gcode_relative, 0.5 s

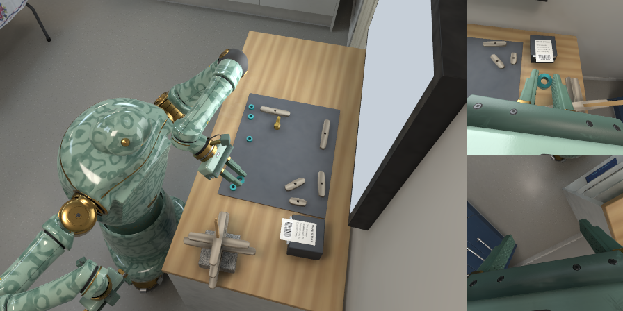R 338 -367 121, 0 0 -100, 9 100 0, 110. L 510 76 286, 76 8 -65, 10 -100 -2, 23. Base. Camera 770 -401 1239, -28 47 -84, 87 49 -1

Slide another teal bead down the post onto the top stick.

T2 G91 G1 X0.9 Y-110.8 Z36.1 A0.1 B-0.1 C-13.6 S0.0
